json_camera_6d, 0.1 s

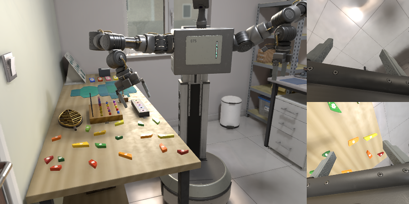R -78 -9 1077, 42 87 25, 91 -41 -11, 110. L 644 -134 1175, 3 94 33, 73 -24 64, 110. Base. Camera 515, -3 -94 -33
{"right": {"position": [-0.078, -0.009, 1.077], "rotation": [-0.008, -0.269, 0.963, 0.906, -0.410, -0.107], "gripper": 0.110}, "left": {"position": [0.644, -0.134, 1.175], "rotation": [-0.688, -0.219, 0.692, 0.725, -0.245, 0.644], "gripper": 0.110}, "base": [0.000, 0.000, 0.000]}

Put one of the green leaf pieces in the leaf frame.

{"right": {"position": [-0.089, -0.014, 1.069], "rotation": [-0.058, -0.284, 0.957, 0.947, -0.319, -0.037], "gripper": 0.110}, "left": {"position": [0.644, -0.134, 1.175], "rotation": [-0.688, -0.219, 0.692, 0.725, -0.244, 0.644], "gripper": 0.110}, "base": [0.000, 0.000, 0.000]}
